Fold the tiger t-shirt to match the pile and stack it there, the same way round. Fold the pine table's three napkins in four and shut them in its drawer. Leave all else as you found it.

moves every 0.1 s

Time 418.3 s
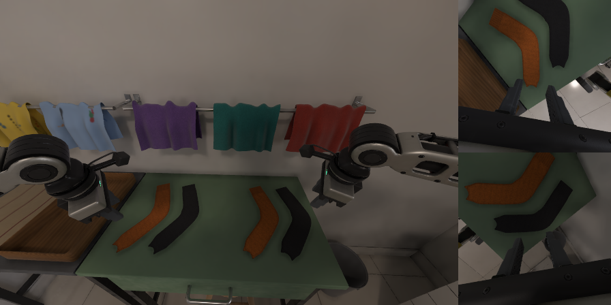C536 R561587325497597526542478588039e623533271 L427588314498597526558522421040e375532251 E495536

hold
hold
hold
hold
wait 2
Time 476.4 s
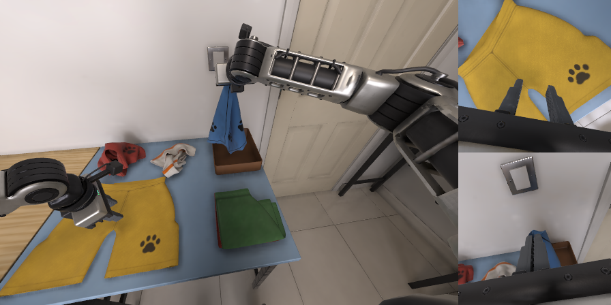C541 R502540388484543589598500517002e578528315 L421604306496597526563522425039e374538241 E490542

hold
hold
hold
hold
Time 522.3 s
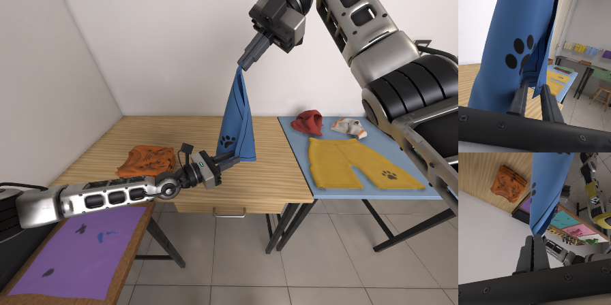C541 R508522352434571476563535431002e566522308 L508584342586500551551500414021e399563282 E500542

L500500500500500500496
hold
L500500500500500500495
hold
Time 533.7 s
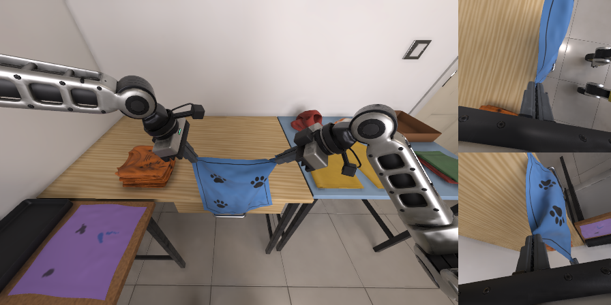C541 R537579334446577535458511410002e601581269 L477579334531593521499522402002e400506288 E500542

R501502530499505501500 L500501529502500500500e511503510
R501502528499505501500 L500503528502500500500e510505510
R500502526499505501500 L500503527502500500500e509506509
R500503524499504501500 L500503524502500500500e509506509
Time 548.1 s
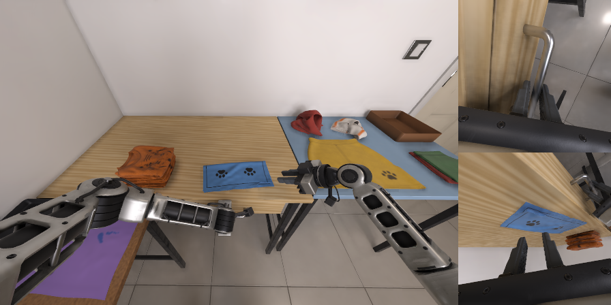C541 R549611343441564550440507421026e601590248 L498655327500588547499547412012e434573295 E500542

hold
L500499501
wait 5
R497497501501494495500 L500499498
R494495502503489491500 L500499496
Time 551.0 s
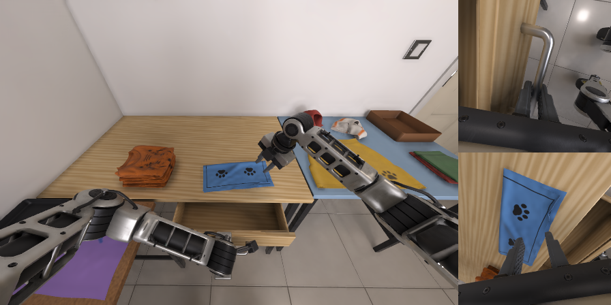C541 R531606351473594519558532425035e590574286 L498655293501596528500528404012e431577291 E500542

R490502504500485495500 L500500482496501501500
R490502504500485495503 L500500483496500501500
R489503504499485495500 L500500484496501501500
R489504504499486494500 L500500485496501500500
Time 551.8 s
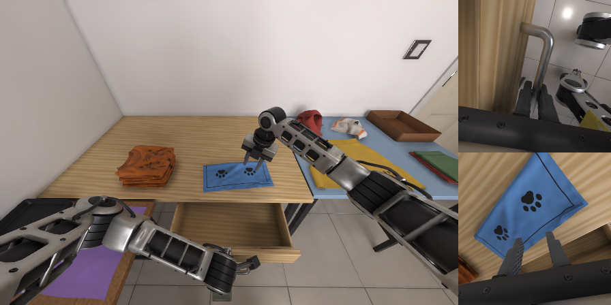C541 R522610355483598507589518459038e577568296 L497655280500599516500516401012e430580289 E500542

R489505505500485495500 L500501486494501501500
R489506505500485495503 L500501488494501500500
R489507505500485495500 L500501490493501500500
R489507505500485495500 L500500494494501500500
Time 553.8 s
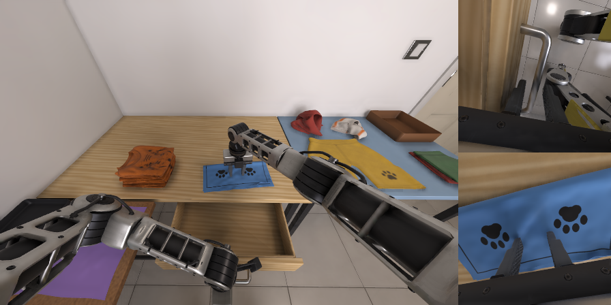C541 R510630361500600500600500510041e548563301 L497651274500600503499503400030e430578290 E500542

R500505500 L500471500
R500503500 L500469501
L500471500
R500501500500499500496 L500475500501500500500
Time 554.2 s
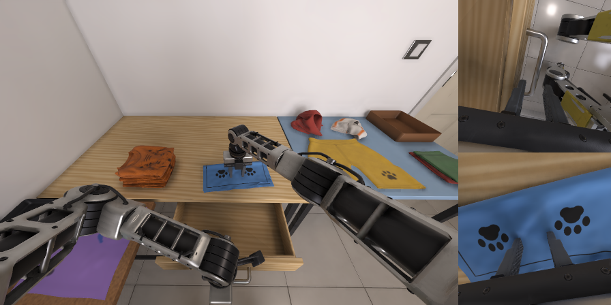C541 R510632361500600500600500510041e547563301 L497638274500600503499503400030e429574293 E500542

L497479502501498500500e498491507
R500501500500500500495 L493481505502495499500e493490505
L486483508503493499500
R500501500500500500496 L480483511503493499503
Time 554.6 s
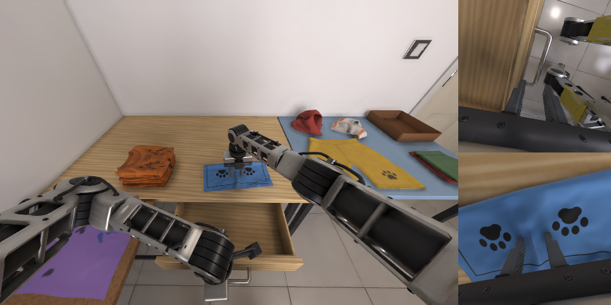C541 R510631361500600500599500510033e547563301 L494629276501600507506507400030e425570295 E500542

L474483514503493499500
R500501500500500500496 L469483517503493499500
L465484519503493499500
R500501500500500500496 L462484521503493499500
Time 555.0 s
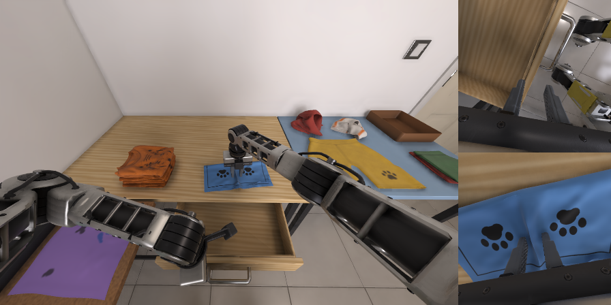C541 R510631361500600500599500511025e548563301 L481622283502599511516511402033e409562292 E500542

L460484522502493499500
R500501500500500500495 L458485522502494500500
L457486523503494500500
R500501500500500500496 L458487522503493499500
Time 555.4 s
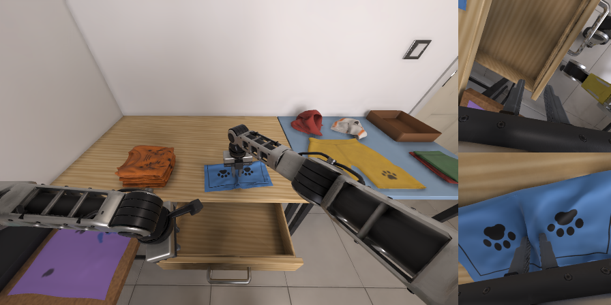C541 R510631361500600500599500511016e548563301 L463615293502599515526514405033e390551280 E500542

L459488522503493499500
R500501500500500500494 L460489521503493499503
R500501500500500500494 L463490520503493499500
R501501500500500500495 L467491518503493499500
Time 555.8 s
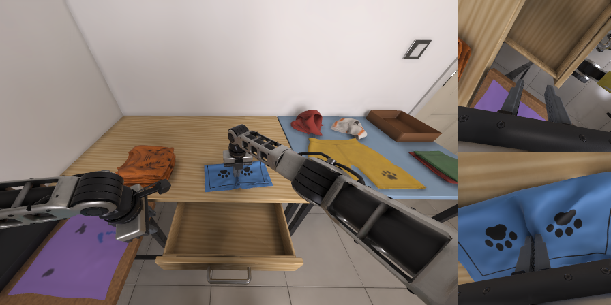C541 R510631361500600500599500511003e548563301 L445610302502598520537518409036e379543264 E500542

L472492515503493500500
L477494512503493500500
L484496509503493499500
R500501500 L490498506503494499500
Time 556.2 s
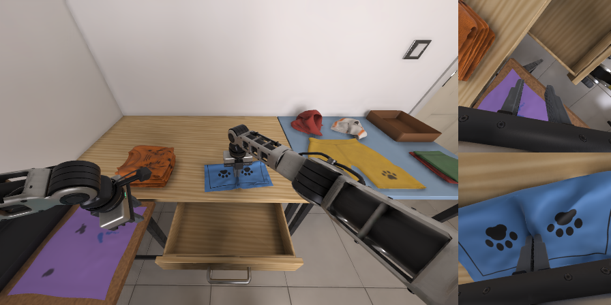C541 R510631361500600500599500511002e548563301 L435607307501597524546521414036e375539256 E500542

R500500500 L495499503
R500498500
R500494500 L500500501500499500500
R500490500
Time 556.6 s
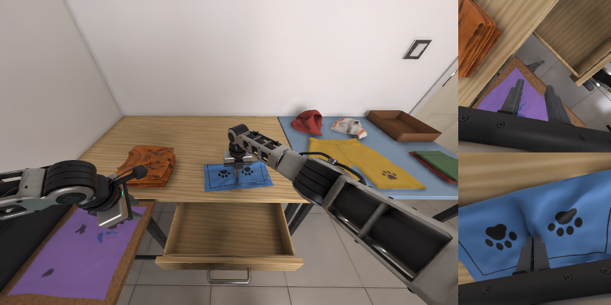C541 R510630361500600500599500511002e548563301 L434607308500597526549522416036e375539255 E500542

R500487500
R501487500
R500492500
hold
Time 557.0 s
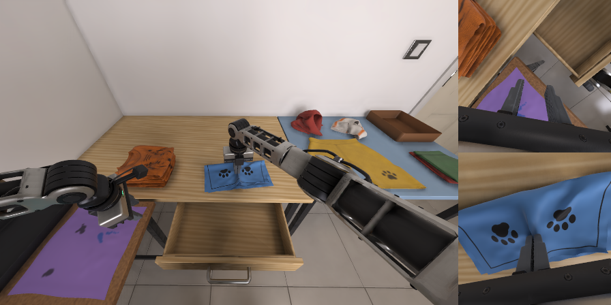C541 R510626361500600500599500511002e550562302 L434607308500597526549522416036e375539255 E500542

hold
R500500500
R500501500
R500506500
R500511500
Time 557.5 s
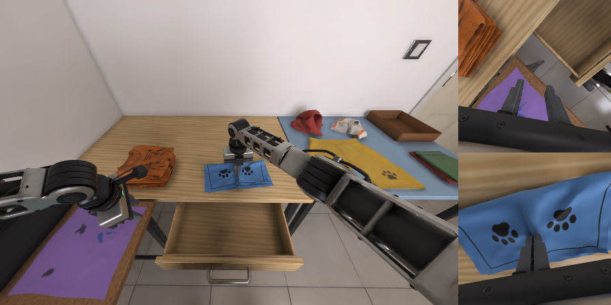C541 R510627361500600500599500510002e550562302 L434607308500597526549522416036e375539255 E500542

R500512500
R500511500
R500508500
R500504500500500500511
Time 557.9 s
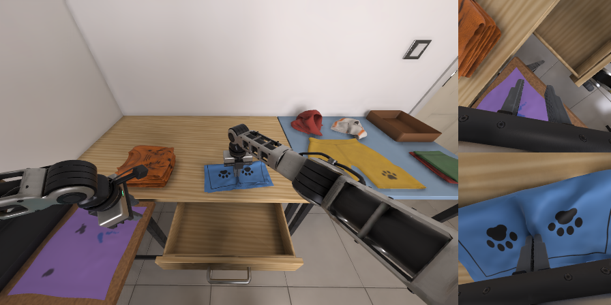C541 R510631361500600500599500511002e548563301 L434607308500597526549522416036e375539255 E500542

hold
R500501500
hold
R500501500500500500505
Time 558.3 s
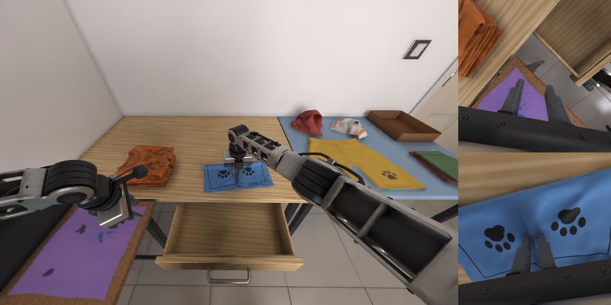C541 R510632361500600500599500511018e548563301 L434607308500597526549522416036e375539255 E500542

hold
R500501500500500500505
hold
R500501500500500500505
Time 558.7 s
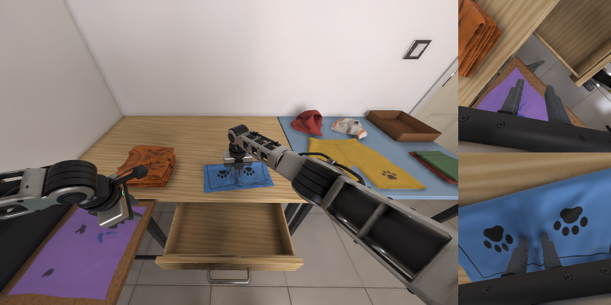C541 R510631361500600500599500511027e548563301 L434607308500597526549522416036e375539255 E500542

hold
R500501500500500500505
hold
R500501500500500500505
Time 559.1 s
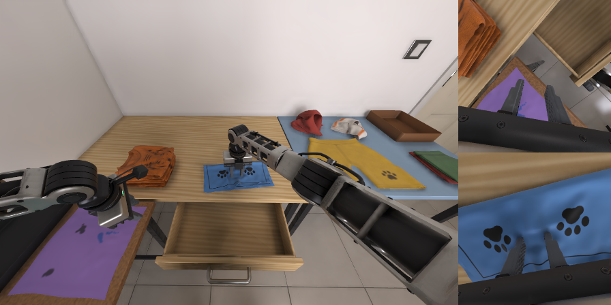C541 R510631361500600500599500511037e548563301 L434607308500597526549522416036e375539255 E500542

hold
R500501500500500500505
hold
R501500500
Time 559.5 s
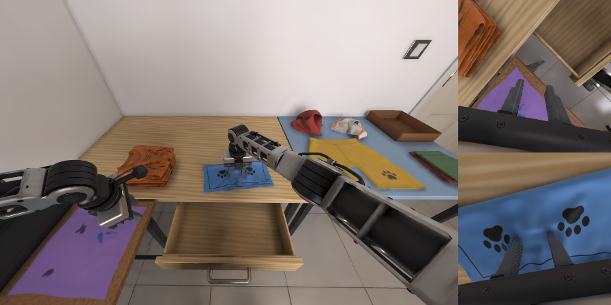C541 R510631361500600500599500511042e547563301 L434607308500597526549522416036e375539255 E500542

R501498500
R500496500
R500492500e505495503
R500488500
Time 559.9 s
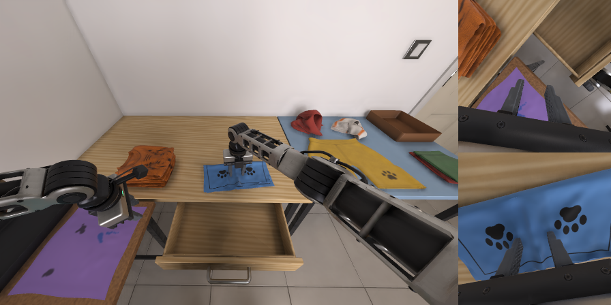C541 R510629361500600500599500511042e549563302 L434607308500597526549522416036e375539255 E500542

R500486500
R499486500
R500491500
hold
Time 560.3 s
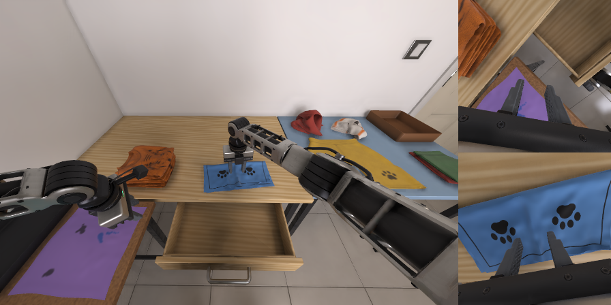C541 R510624361500600500599500511042e551561303 L434607308500597526549522416036e375539255 E500542

hold
hold
R521500501
R541500502
R549501502
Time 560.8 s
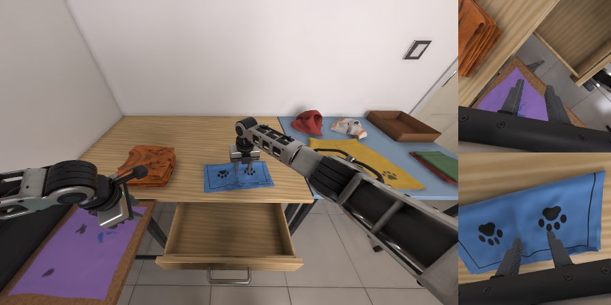C541 R519624362500600500599500511042e559563302 L434607308500597526549522416036e375539255 E500542

R543501501
R538501501
R534501502
R528501501
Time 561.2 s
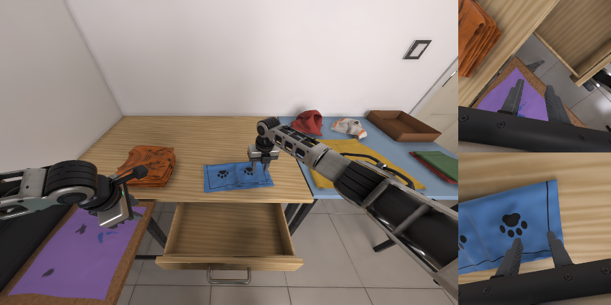C541 R536625362500600500599500511042e572564300 L434607308500597526549522416036e375539255 E500542

R522501501
R516502501
R510503500
R504505500
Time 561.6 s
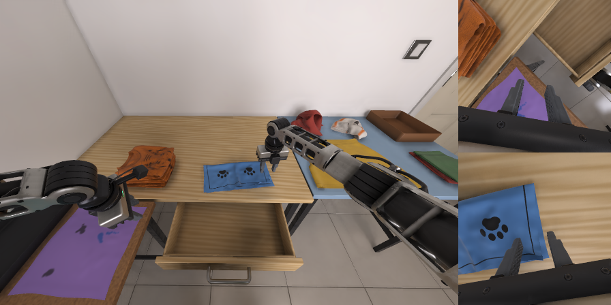C541 R543626363500600500599500511042e576565298 L434607308500597526549522416036e375539255 E500542

R501508500
R500510500
R500511500
R500509500
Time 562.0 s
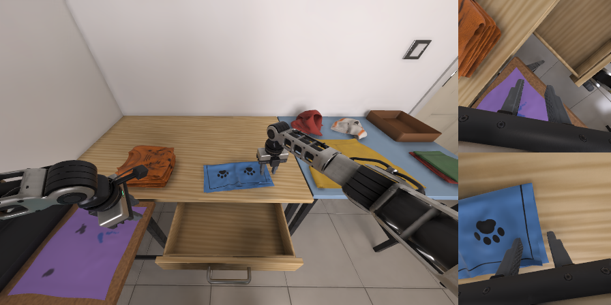C541 R544630363500600500599500511042e575566298 L434607308500597526549522416036e375539255 E500542

R499507500
R500504500
R500503500
hold
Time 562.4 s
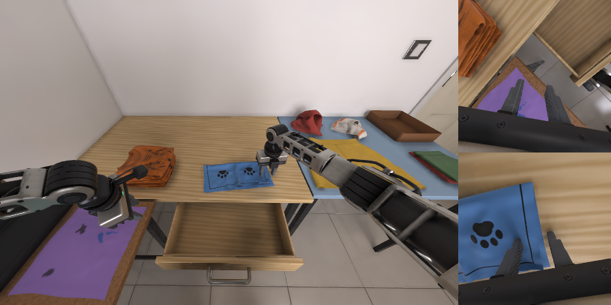C541 R543632363500600500599500511042e574567298 L434607308500597526549522416036e375539255 E500542

hold
R501501500500500500494
R500501500
hold
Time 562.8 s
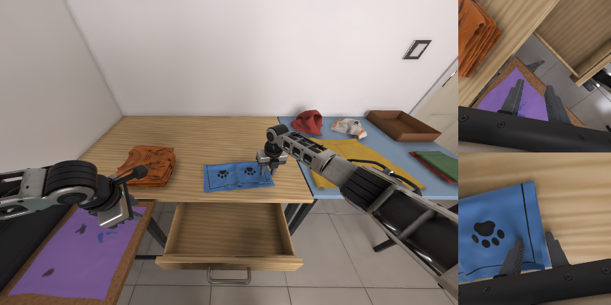C541 R543632363499600500599500511036e574567298 L434607308500597526549522416036e375539255 E500542

hold
R500501500500500500494
R499501500
R499501500500500499496
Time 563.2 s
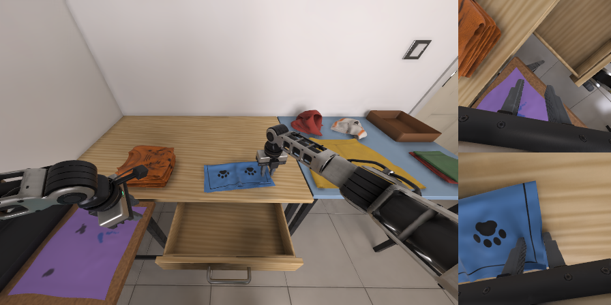C541 R543632363499600500599501511026e574567298 L434607308500597526549522416036e375539255 E500542

R498501500e499497502
R498501500500500500496
R497501500 L500500500
R497501499500500500495
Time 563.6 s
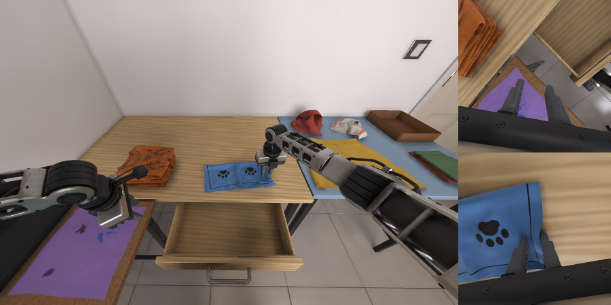C541 R542632363500600500599500511017e574566298 L434607308500597526549522416036e375539255 E500542

R496501499
R496501499500500500496
R496501500
R496501500499500500494
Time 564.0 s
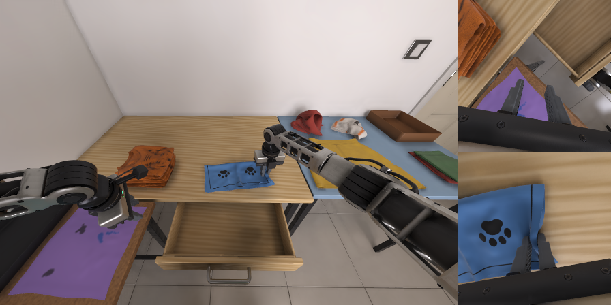C541 R541632362500600500599500511004e573566299 L434607308500597526549522416036e375539255 E500542

R495501500500500500494
R495501499500500500495
hold
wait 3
R499500500
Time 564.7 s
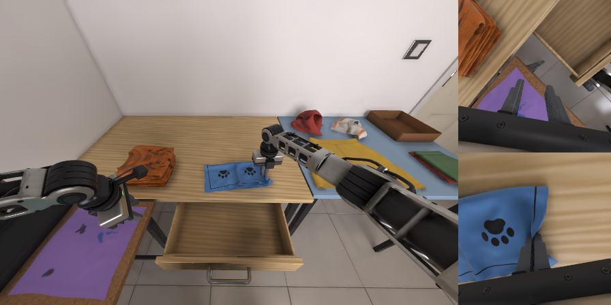C541 R539632362500600500599500511002e572566299 L434607308500597526549522416036e375539255 E500542

R498498500
R497495500
R496491500
R496489500
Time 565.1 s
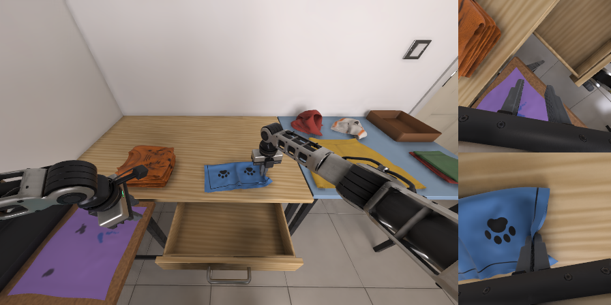C541 R538630362500600500599500511002e572565299 L434607308500597526549522416036e375539255 E500542

R495489500
R497492500
hold
R500500500
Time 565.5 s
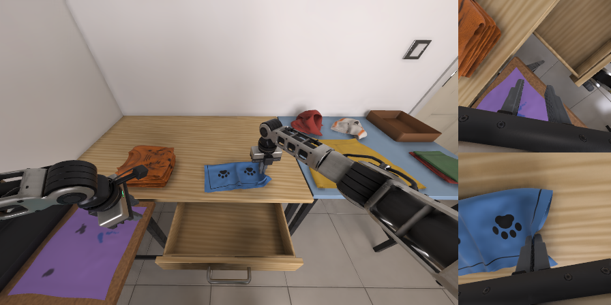C541 R537626362500600500599500510002e572564300 L434607308500597526549522416036e375539255 E500542

hold
R499500500
R496497499501500500500
R492492499
R490490499502500500500
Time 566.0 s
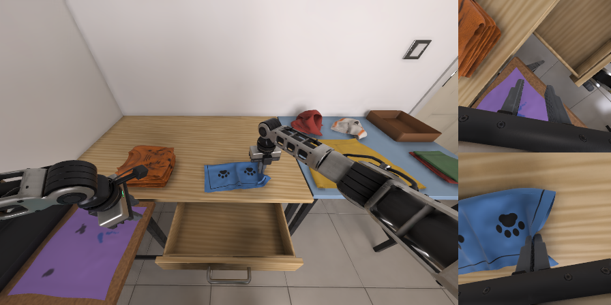C541 R535625362500600501599500511002e572564300 L434607308500597526549522416036e375539255 E500542

R489489499502500500500
R489489498502500500500
R487488499502500500500
R487488499502500500500
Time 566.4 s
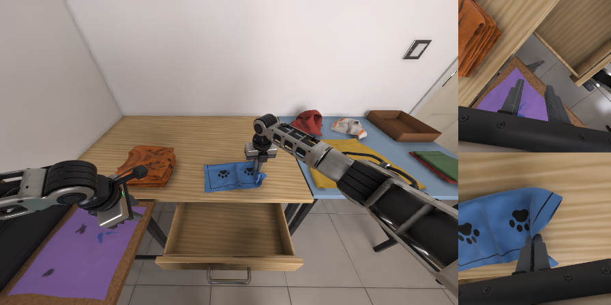C541 R530620361500600504599500510002e572564300 L434607308500597526549522416036e375539255 E500542

R486487499503500500500
R486487498503500500500
R485486498502500500500
R485486499502500500500
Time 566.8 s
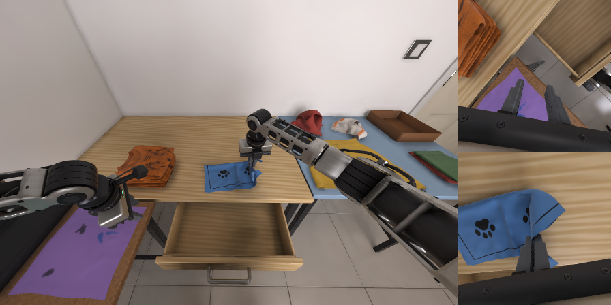C541 R524614360500600508599499510002e570562301 L434607308500597526549522416036e375539255 E500542

R485486499503500500500
R485486498503500500500
R484486498503500500500
R484487498503500500500e494493504
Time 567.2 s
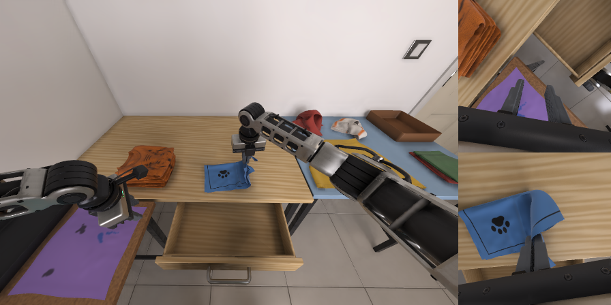C541 R517608360500599513599499510002e568561302 L434607308500597526549522416036e375539255 E500542

R484488498503500500500
R484491498503500500500
R484494498503500500500
R484500499503500500500
